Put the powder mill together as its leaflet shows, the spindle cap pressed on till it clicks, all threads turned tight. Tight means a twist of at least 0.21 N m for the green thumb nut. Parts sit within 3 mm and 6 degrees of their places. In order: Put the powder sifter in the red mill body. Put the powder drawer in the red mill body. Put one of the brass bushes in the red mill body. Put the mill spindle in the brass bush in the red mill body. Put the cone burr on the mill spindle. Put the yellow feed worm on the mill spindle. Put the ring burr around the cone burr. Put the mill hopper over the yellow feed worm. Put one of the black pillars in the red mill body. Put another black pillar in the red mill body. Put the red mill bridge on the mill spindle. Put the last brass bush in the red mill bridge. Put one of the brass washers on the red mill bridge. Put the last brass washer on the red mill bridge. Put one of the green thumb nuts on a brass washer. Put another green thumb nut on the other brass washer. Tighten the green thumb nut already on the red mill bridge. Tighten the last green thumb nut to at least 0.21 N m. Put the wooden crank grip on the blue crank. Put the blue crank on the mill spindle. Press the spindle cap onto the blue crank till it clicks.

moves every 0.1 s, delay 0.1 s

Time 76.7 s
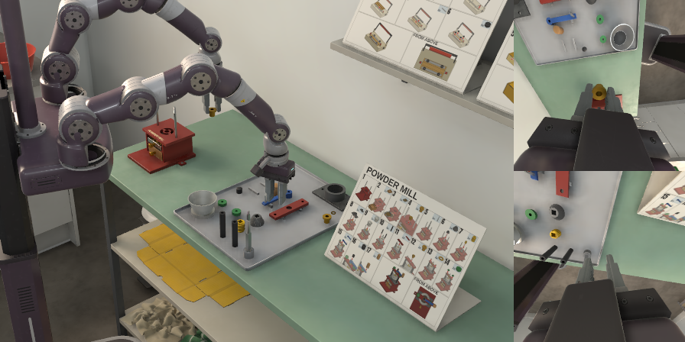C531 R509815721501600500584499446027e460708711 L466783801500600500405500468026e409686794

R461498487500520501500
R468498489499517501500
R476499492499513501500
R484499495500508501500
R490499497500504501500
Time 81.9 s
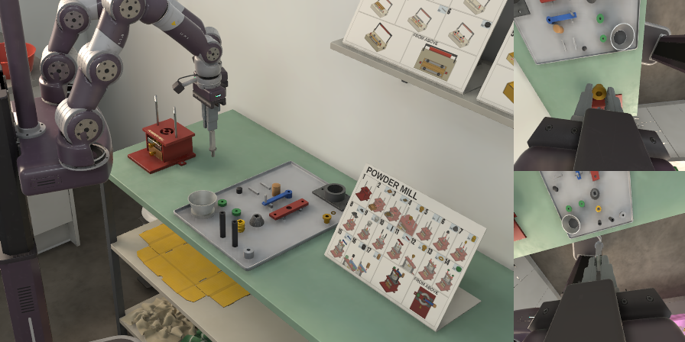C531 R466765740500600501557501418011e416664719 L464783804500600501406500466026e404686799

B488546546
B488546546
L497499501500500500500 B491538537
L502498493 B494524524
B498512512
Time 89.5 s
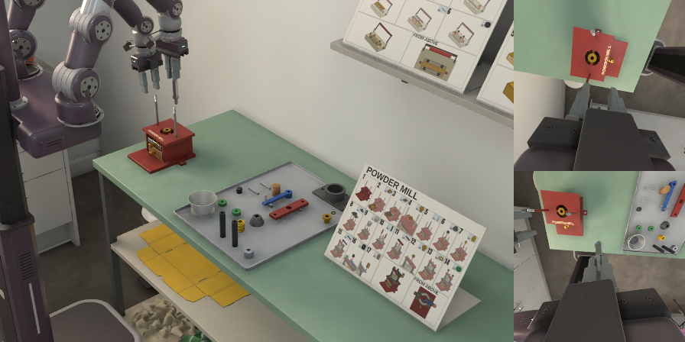C531 R434767826500600500580500441011e399666785 L406795869508599492423502437036e359687852

R486522538500501500500 L452483510493499495500
R485524542 L453485510493499495500
R484526543501501500500 L458488508494499496500
R484526543501502500500 L464490506495499497500
R484527542 L474492504496500498500
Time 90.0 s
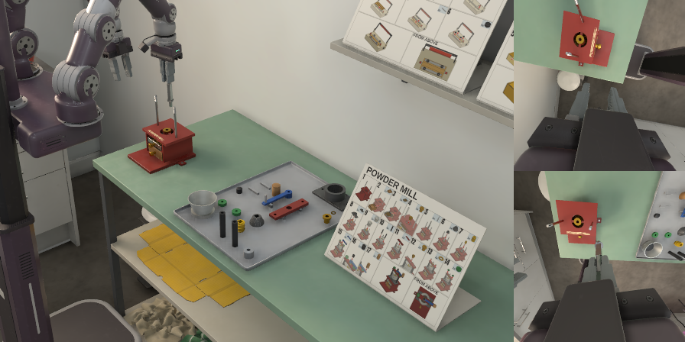C531 R426781848500600498579499439011e401678803 L384788874518597481424501435036e341679854

R485529539502501500500 L484495502
R488534533502501500500 L492498501499500500500
R491540526
R495540514
R498534504
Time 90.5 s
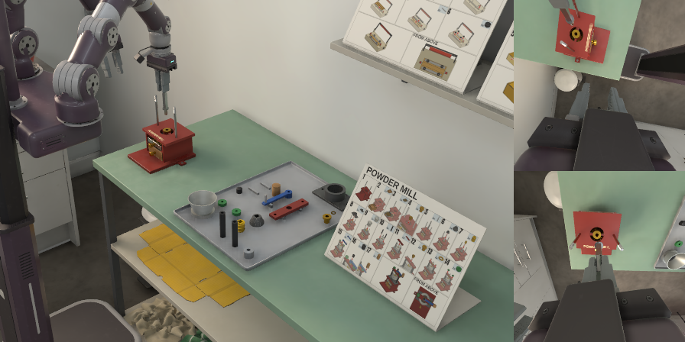C531 R421798864500600499578499438011e400692816 L380787876519596479424501435036e338678855

R499524499
R499516498
R500508498
hold
hold
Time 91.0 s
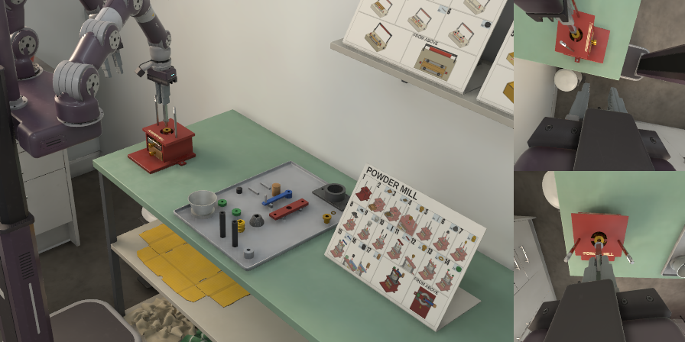C531 R421808864500600500578500438011e402700821 L380787875519596479424501435036e338678855

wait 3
L500498498
hold
R501498499 L500499498
hold
R500499498
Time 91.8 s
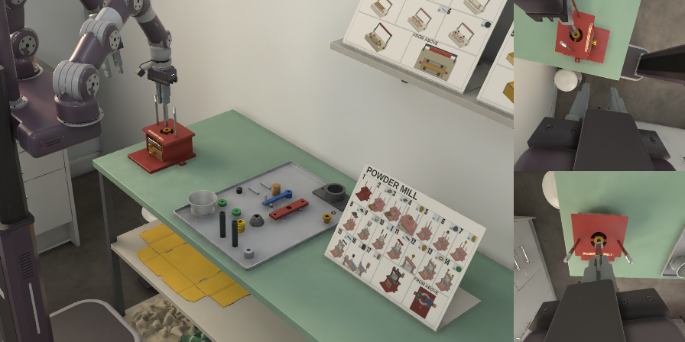C531 R421808864500600500578500438011e402700821 L380786875519596479424500435036e338678855

hold
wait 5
R500500499
R500502499
R500503499499500500500
R500503499
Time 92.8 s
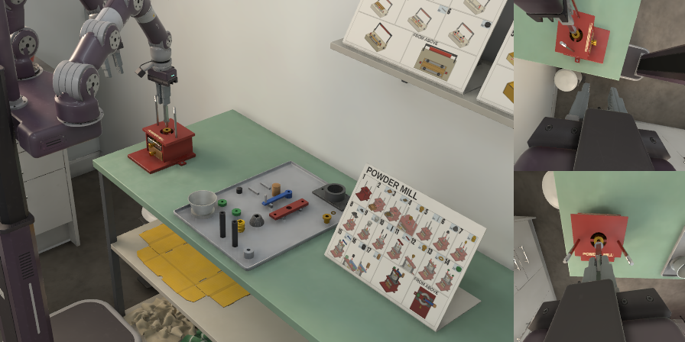C531 R421809864500600500578500438011e402700821 L380786875519596479424500435036e338678855

R500503500
R500503500
R499503499
R499504498
R500504498
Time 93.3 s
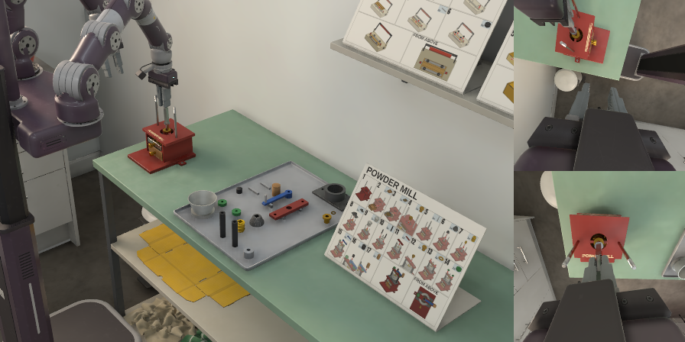C531 R421811865500600499578499438011e402703822 L380786875519596479424500435036e338678855

R500504498
R500504499
R500504499
R500503499
R500503499
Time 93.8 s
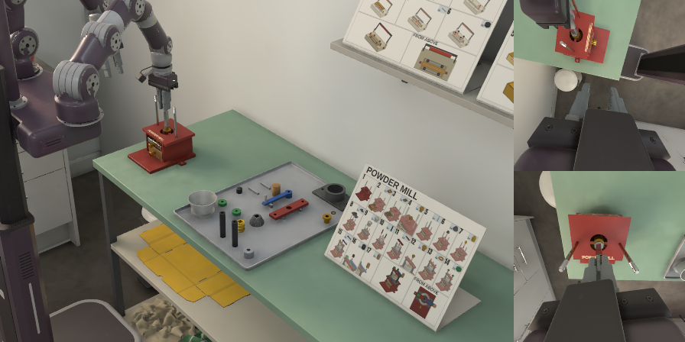C531 R421814865500600498578499438011e403705823 L380786875519596479424500435036e338678855

R500503498
R500504498
R500504499
R500504499
hold
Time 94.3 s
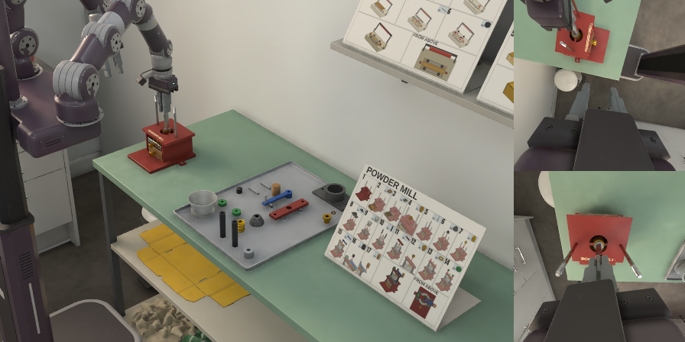C531 R421817865500600498578499438011e403707824 L380786875519596479424500435036e338678855

hold
R500499499
hold
hold
hold
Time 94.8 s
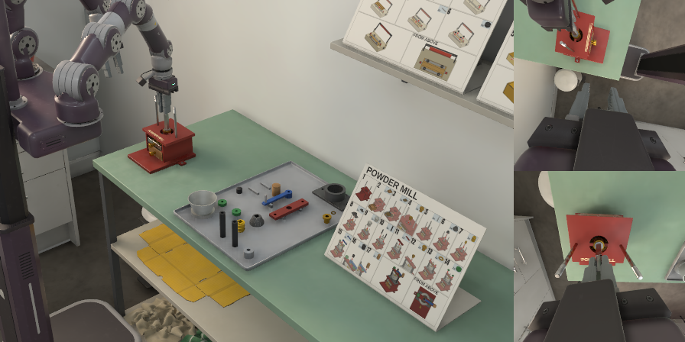C531 R421817865500600498578499438011e403707824 L380786875519596479424500435036e338678855

hold
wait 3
R500499499500500500510
R500499499500500500509
hold
R499499498
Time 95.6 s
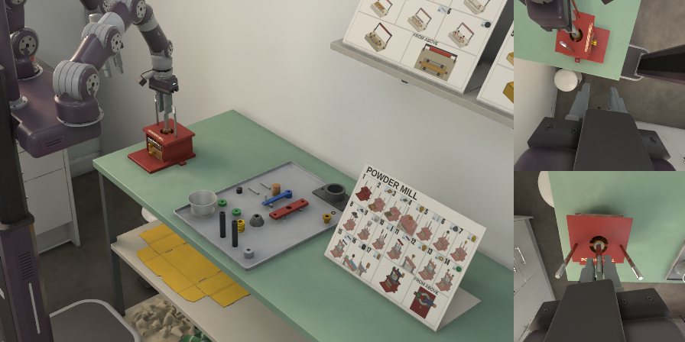C531 R421817865500600498578499438020e403707824 L380786875519596479424500435036e338678855

R499498498
R500493498
R500486499
R500471499
R500458498
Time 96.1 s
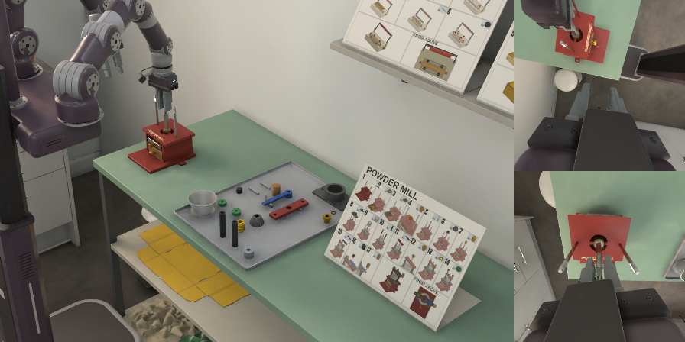C531 R421813865500600498578499438020e403705823 L380786875519596479424500435036e338678855

R502449496501501500500
R506445493502503499500
R516450485504507496500
R527459477507510494500
R536478469509513491500
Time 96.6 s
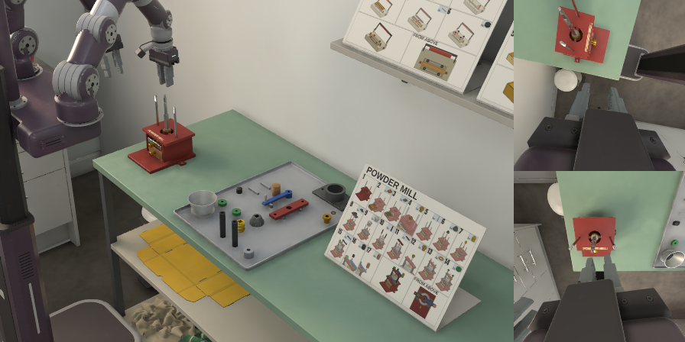C531 R428786859505600506572500431020e401683809 L380786875519596478424500435036e338678855

R541494465510515489500
R539503466509514489500
R534505470507512490500
R524504478505509492500
R515503486503506495500
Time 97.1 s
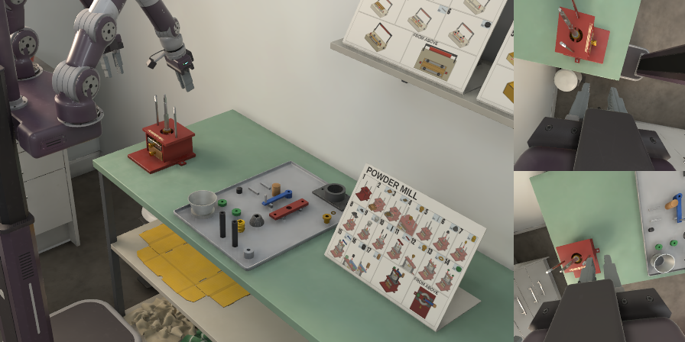C531 R445786845524596516556500417020e405677800 L380786875519596479424500435036e338678855

R507501493
R502500497500501499500
R500499499500501499500
R499499499
hold
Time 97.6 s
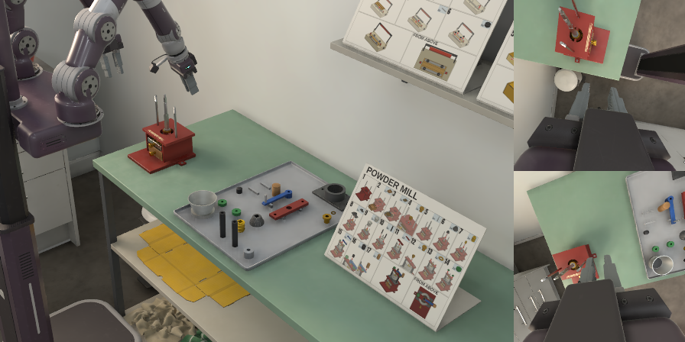C531 R448786842528595517552500415020e406677798 L380786875519596479424500435036e338678855

hold
hold
B499492492
B497477477
B495462463
B494453455
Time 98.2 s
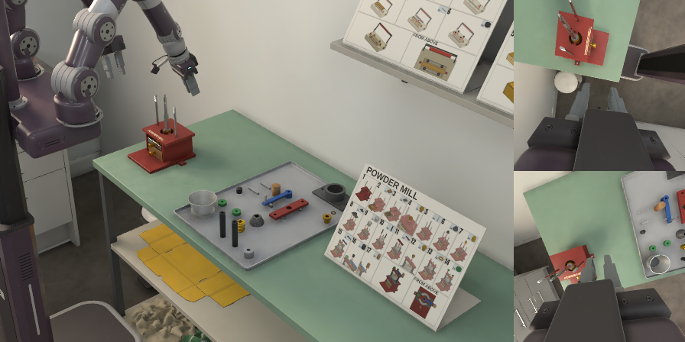C531 R450786837529595515550499413020e408677793 L383787872519596477422500437036e342678851

B494453454
B495460461
B497475474
B499488487
B500486486
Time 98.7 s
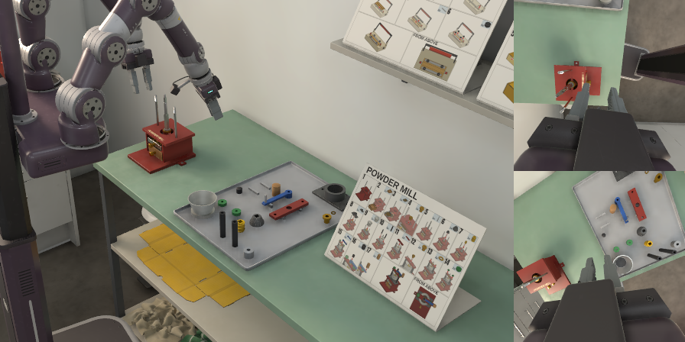C531 R470786796530595513537501407020e419677762 L409786841514596477414501449036e363678830

B501472474
B502459461
B502451454
B502453456
B501463466
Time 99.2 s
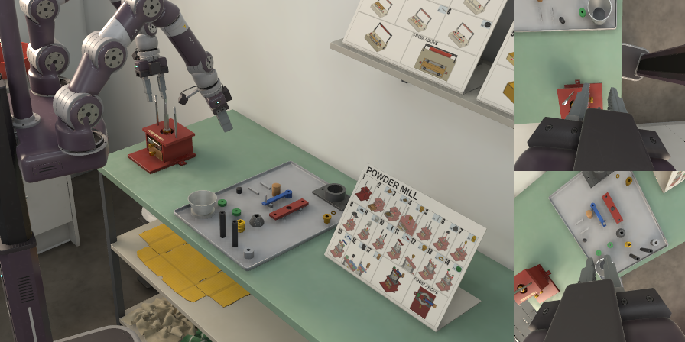C531 R480787772531595508527499404020e428677740 L424787823512596474409500458036e378678814

B501479480
hold
hold
hold
hold
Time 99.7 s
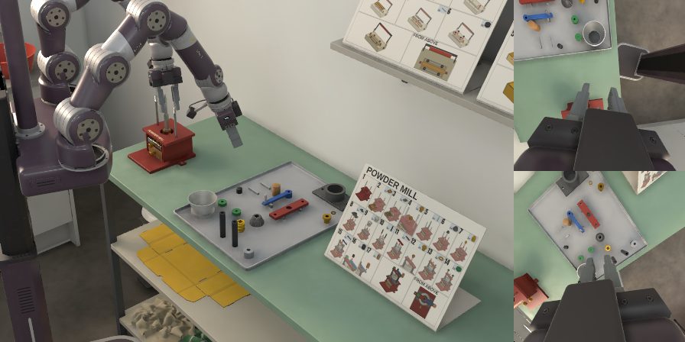C531 R485786756532595506521499402020e431677727 L432787810511596473407501464036e387678804

hold
hold
hold
hold
hold
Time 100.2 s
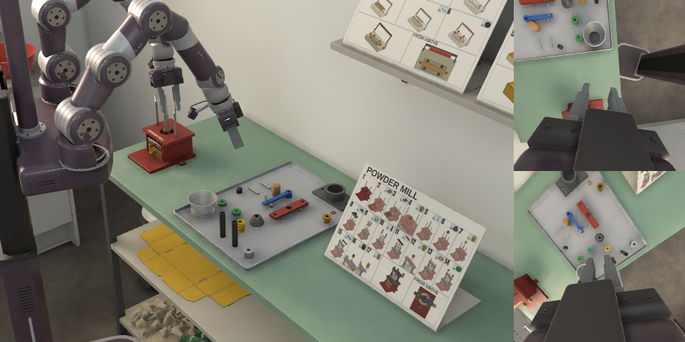C531 R486786754532595507520500402020e431677727 L433786808511596474407501465036e387678803

hold
R501507499502500501540
R503515499503500502500
R504526501505499502500
R505533504508498502500
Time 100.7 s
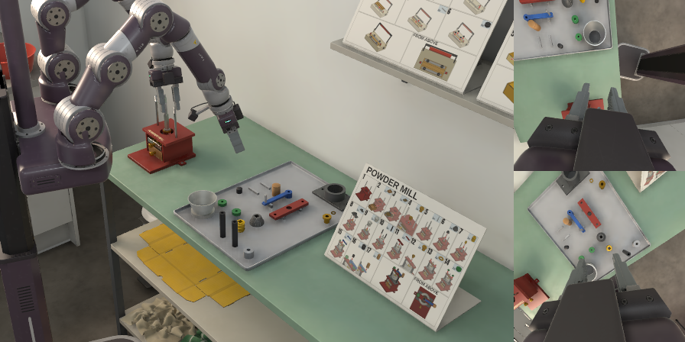C531 R487791755530595509521503402060e435681728 L433786808511596474407501464036e387678803

R507540504508499499500
R511547503505500495500
R512552503504500493500
R512553503502500490500
R512552502500501487500
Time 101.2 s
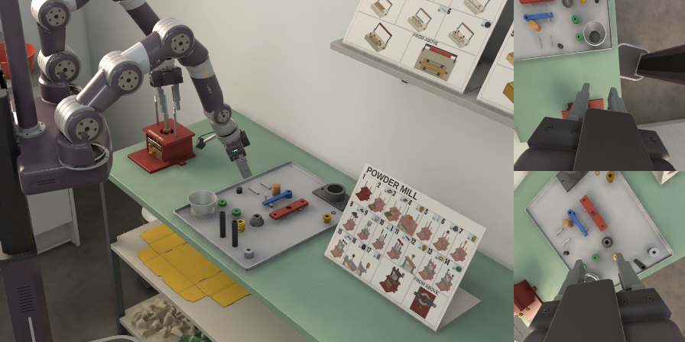C531 R492813757533593519522512403060e446697732 L433786808511596474407501464036e387678803

R513552501499502485500
R512549501498502485500
R509542501497502487500
R507531500497502489500
R505520500498501492500
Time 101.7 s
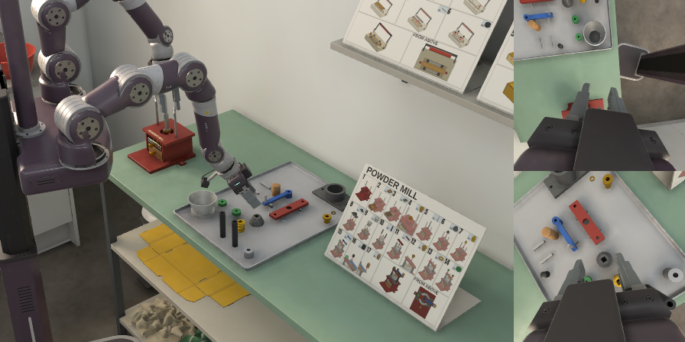C531 R499841758555582514521502402060e452728741 L433786808511596474407501464036e387678803

R502510500499500495500
R500504500
hold
hold
hold
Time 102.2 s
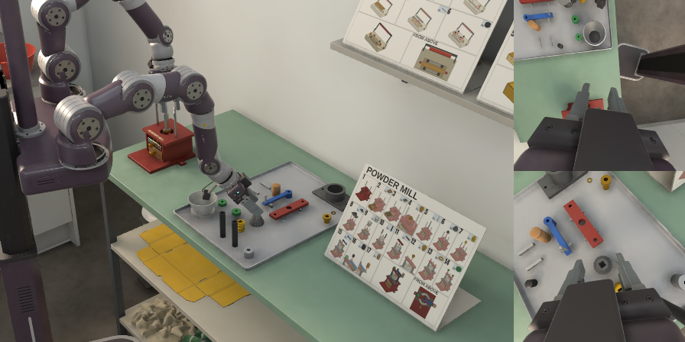C531 R500846758560579512521499402060e451733742 L433786808511596474407501464036e387678803

R500500498500503502500
R501500498499506504500
R503499498499511507500
R503499497499515510500
R502499497499516511500
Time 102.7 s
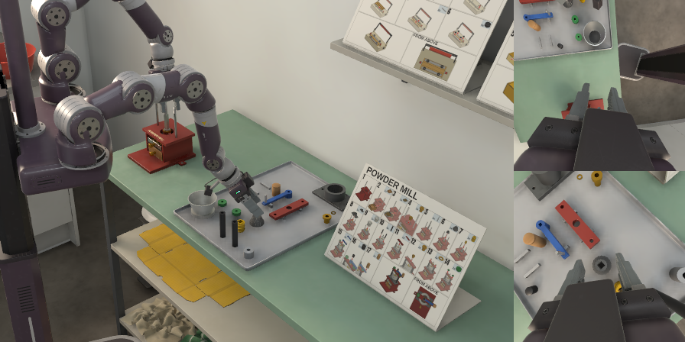C531 R501846758555584505509500400060e451732743 L433786808511596474407501464036e387678803

R501500498500514510500
R500500499501510508500
R500499499501506505500
hold
R499499499500501501500
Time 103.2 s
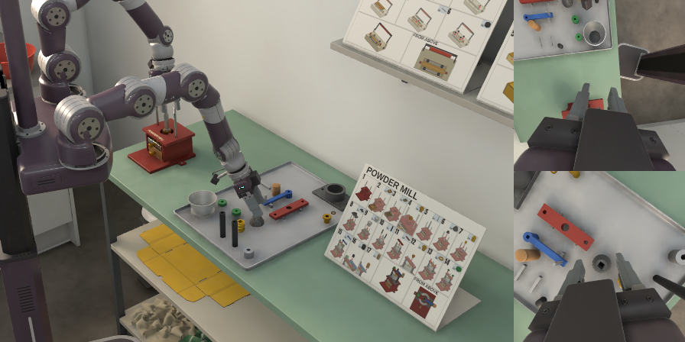C531 R502846757542591496490500400060e452731743 L433786808511596474407500464036e387678803

hold
hold
hold
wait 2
R498500498
hold
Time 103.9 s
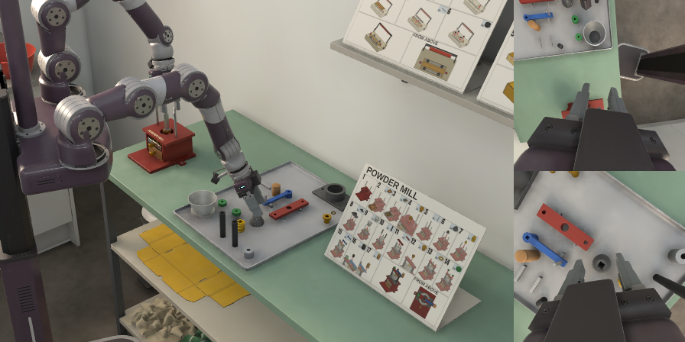C531 R502846757542591496490500401060e452731743 L433786808511596474407500464036e387678803

hold
hold
R499504499
R498511499
R498518498
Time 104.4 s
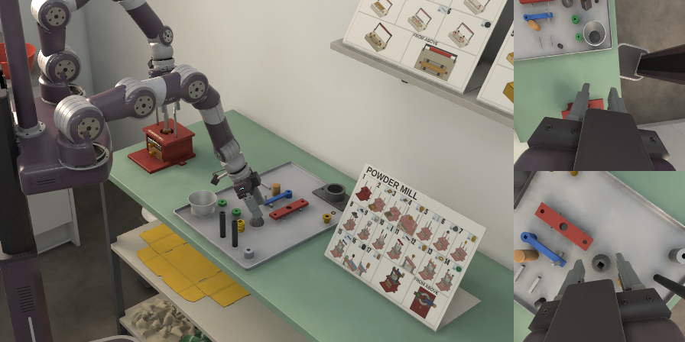C531 R502849757542591495490500401060e452734743 L433786808511596474407501464036e387678803

R499521499
R499518499
R499512499
hold
hold
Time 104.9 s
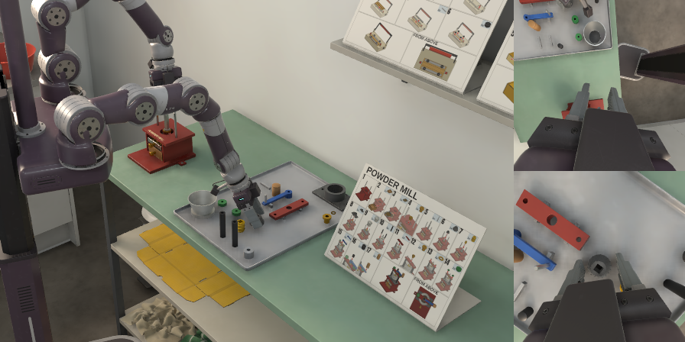C531 R502857757542591495490500401060e452741743 L433786808511596474407501464036e387678803

R499499500
hold
hold
hold
R499501499
R499502499
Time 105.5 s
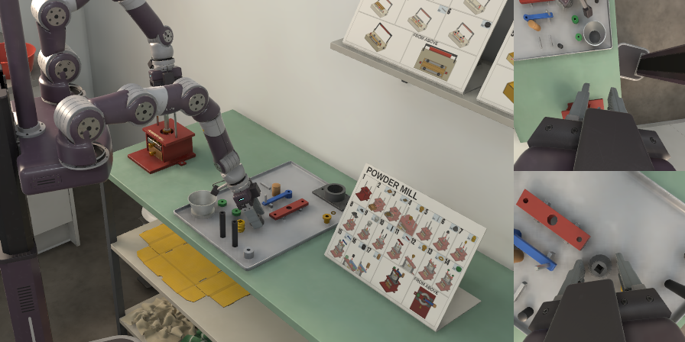C531 R502857757542591495490500401060e452742743 L433786808511596474407500464036e387678803

R499503499
R499503499
R499499499
hold
hold
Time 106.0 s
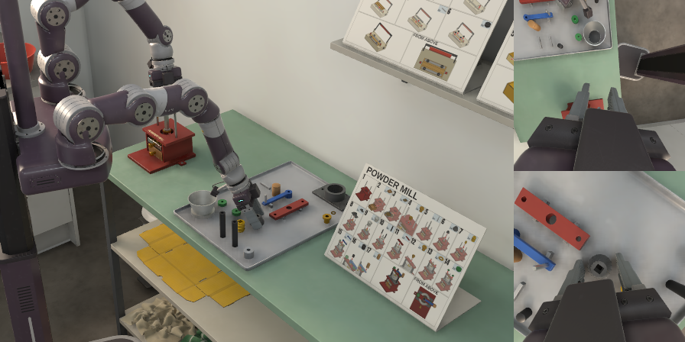C531 R502858757542591496490500401060e452743743 L433786808511596474407501464036e387678803

hold
R499499498
hold
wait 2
R499500499500500500460
R499500499500500500460
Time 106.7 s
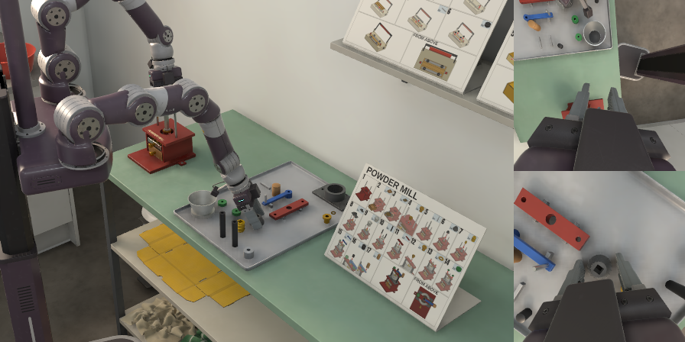C531 R502858757542591496490500401060e452743743 L433786808511596474407501464036e387678803

R499500498500500500490
R499500498500500500490
R499499498500500500490
R499494499
R499487499
R499487499
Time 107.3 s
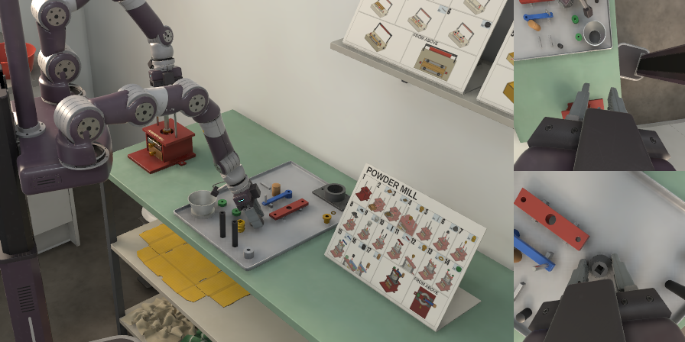C531 R502856757542591496490500401046e452740743 L433787808511596474407500464036e387678803

R499492499
L499499499500500500503
R499487496500497499500 L502502496
R499470490500494499500e501471490 L506506491499500499500
R499457482500489499500 L513514483498500499500
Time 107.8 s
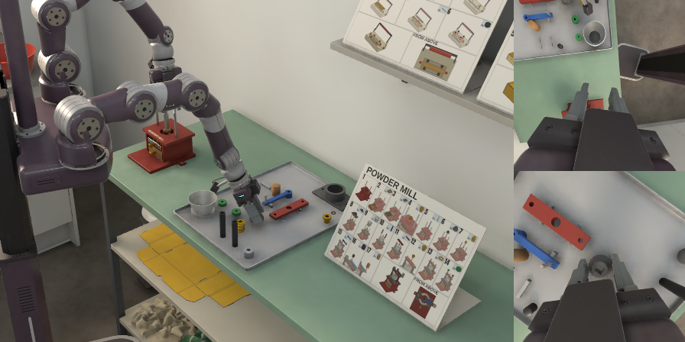C531 R502850756542590497493500400046e453733741 L434787807511596473407500465039e388679803

R498452474501485499500 L521521475497500498500
R498452470502482500500 L527526469497500498500
R497454469502481502500 L530530465496500498500
R496454468499482505500 L531531464495499497500
R495454466494482507500 L532532464495499497500
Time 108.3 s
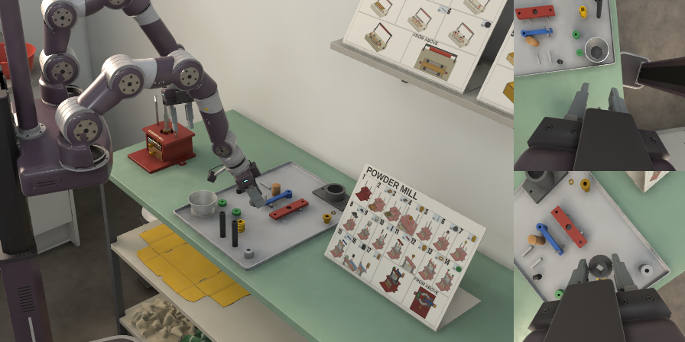C531 R501826743541590512523503403046e448710722 L447801792512594467406499465039e402692800

R496454467491483506500 L532531466496500497500
R496454467489483505500 L532531465496500497500
R496460469492485503500 L528527469496499497500
R498466475498487500500e495472480 L522522474496499497500
R498470481502489499500 L518518479497500497500
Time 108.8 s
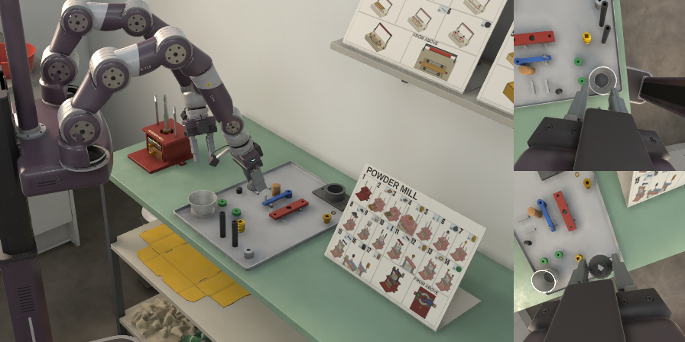C531 R500804727530595511550494414046e444689711 L463817775514591461407499464039e415709793

R498472483504489499500 L519518479497500497500
R497471483506488498500 L524524474496500497500
R499469484507488496500 L530527468496499497500
R499475488506490497500 L531530466496499497500
R499484492504493498500 L531530466495500497500
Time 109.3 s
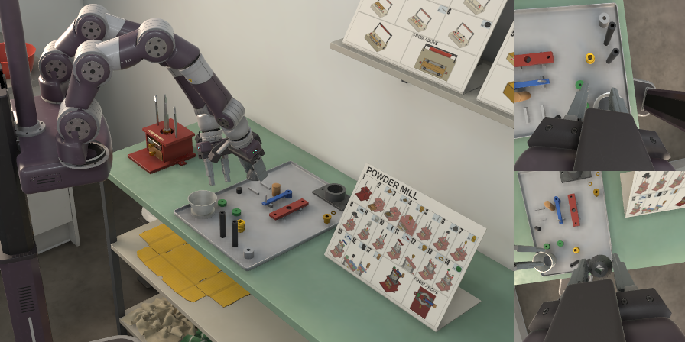C531 R499789719531591526567499426046e435683700 L476830760517588455406500465039e424727786

R499492496 L528527470495500497500
R499496500 L523522476496499497500
L516515484
L510508490
L504502495499500498500
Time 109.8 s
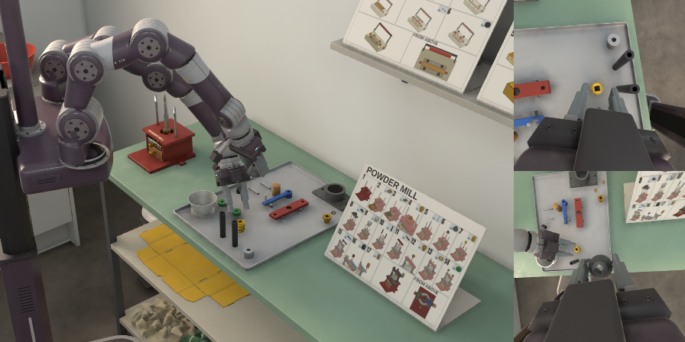C531 R500786717531591530570500429046e434683699 L488842747519585450406500465039e428744781

L501500499
hold
hold
hold
hold
hold
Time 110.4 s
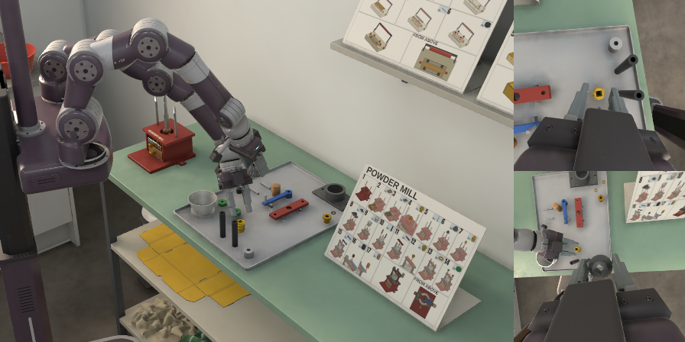C531 R499786717530591530570500429046e434683699 L489843746520584449406501465039e428745781

R497499501 L498499501
R497499502
R498498502
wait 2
L498498501
L497498501500498500500
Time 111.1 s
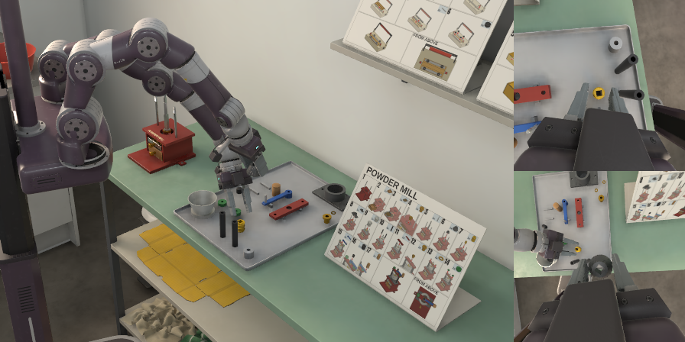C531 R499786718530591530570500429046e434683699 L488843746520584449406501465039e428745781

L497499501500496500500
L496499501500496500500
L497498501500497500500
hold
hold
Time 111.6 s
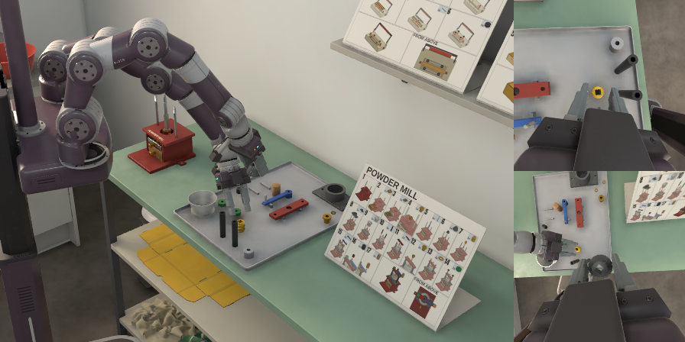C531 R499786718531591530570500429046e434683699 L487843746522584450408501460039e427743781

hold
L498504500
L497511500500499500500
L497518501
L498522501499499500500
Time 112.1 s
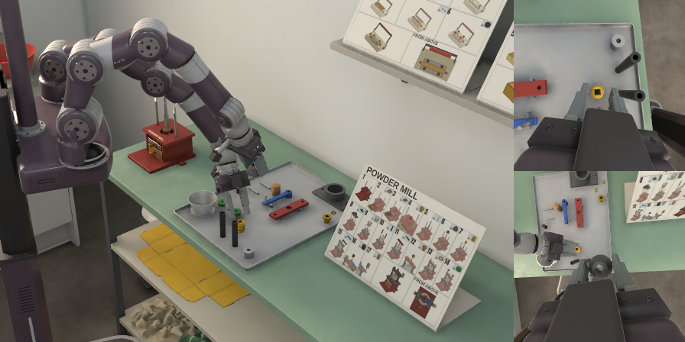C531 R499786718531590530570500429046e434683699 L487846746522584451409500459039e427746780

L499519501
L499513501
hold
L498500500500500499461
L498499500
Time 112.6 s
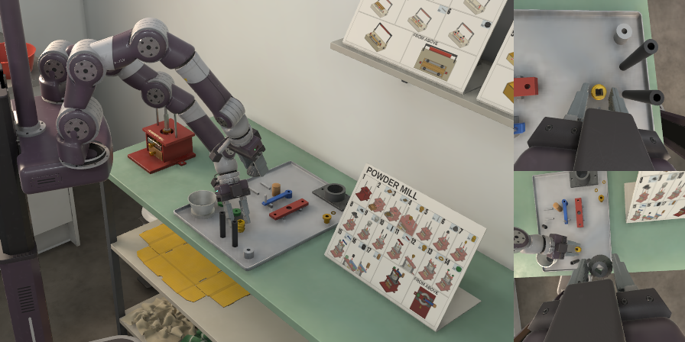C531 R499786718530591530570500429046e434683699 L487853746522584450409500459034e426754781

hold
hold
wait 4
L499498501
L499493501
L498485501
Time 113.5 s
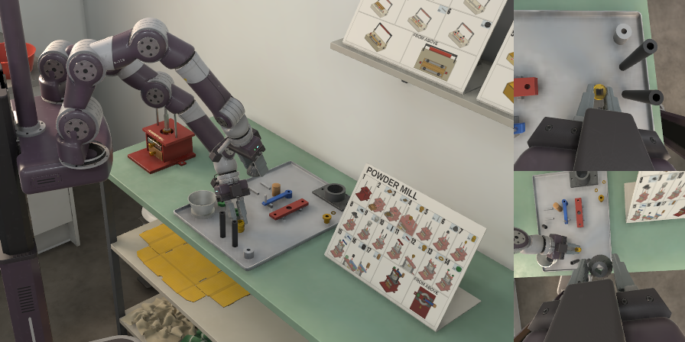C531 R499786718531591530570500429046e434683699 L487853746523584450409500459021e426755781

L495473508503495501500
L491464517506489502500
R498498500500500500500 L486461527508482504500
L481461536510477506500
L478460540511473507500e477451502
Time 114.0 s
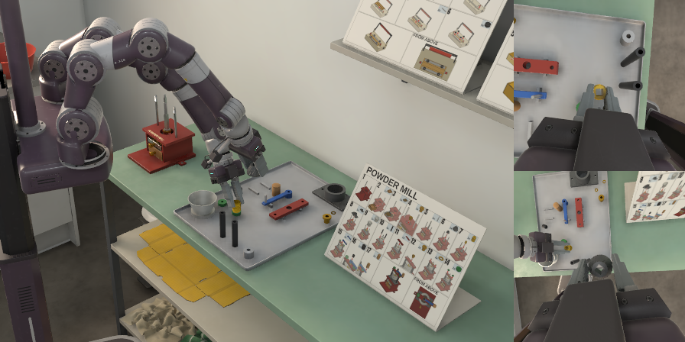C531 R499786718530591530570500429046e434683699 L484837755529588463419502441021e425735781

L478462540511473508500
L480467536510476507500
L484471530509480505500
L486476525508483504500
L485473527504481502500e499465504
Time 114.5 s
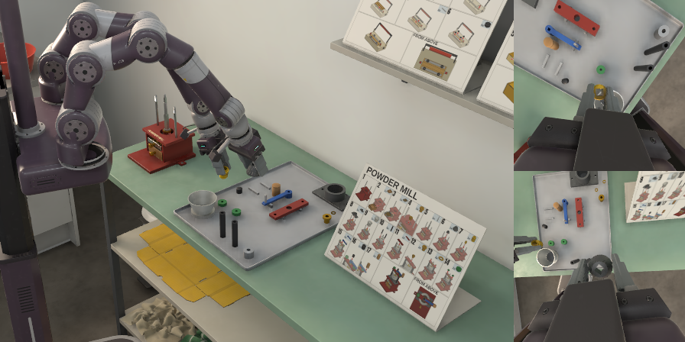C531 R499786718530591530570500429046e434683699 L475820773530595492450508414021e420709782

Re502499500 L481466532499477500500e484466513
L478461537496475497500
L479458538495474493500
R497499501 L480461538495475490500
L482459539496475488500
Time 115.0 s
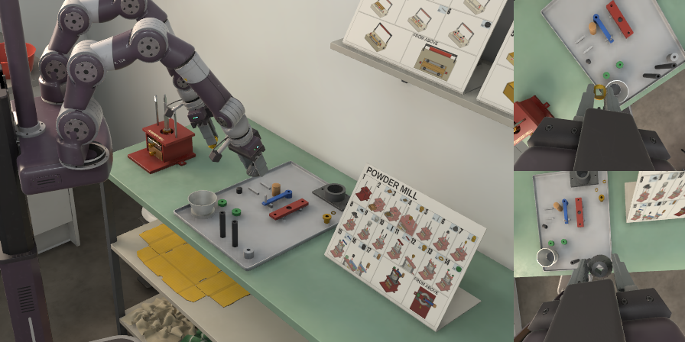C531 R499786718530591530570500429046e434683699 L465799792539592502495504400021e408686790

L483462538497476488500
L485467534499479490500
L487475527501483493500
L490483519502488495500
L494490511501493497500
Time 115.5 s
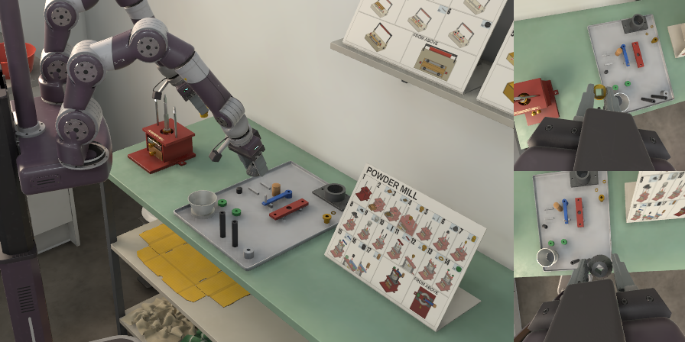C531 R499786718530591530570500429046e434683699 L459783807551584515529500404021e395674793

L497495505
L498498502
hold
hold
B499503505
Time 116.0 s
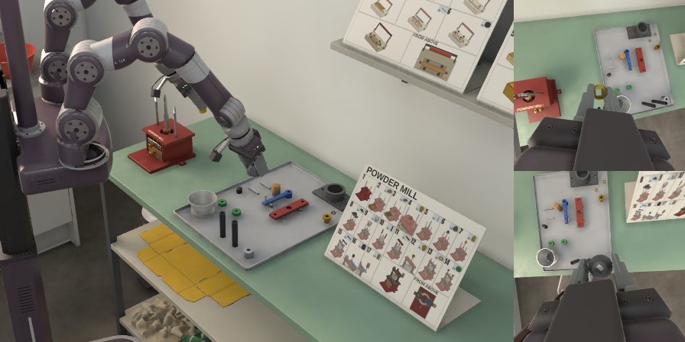C531 R499786718530591530570500429046e434683699 L458782809552584517531500405021e394673794

B497512519
B494523537
B492531549
B491531550
B493526541
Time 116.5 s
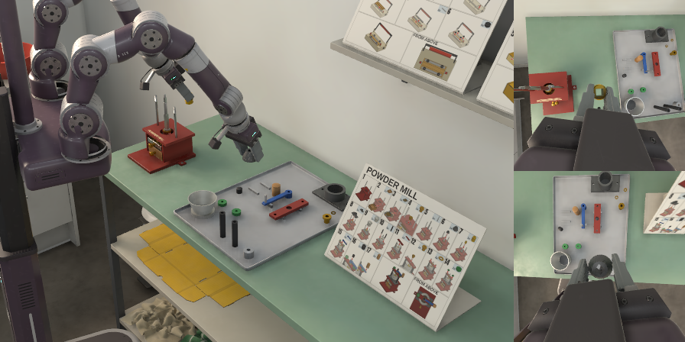C531 R495786742527591533578500437046e432682714 L444782828549584522542500409021e384673804

L500499496501500500500 B496515523
B501509514
B506514523
B510525539
B512534549
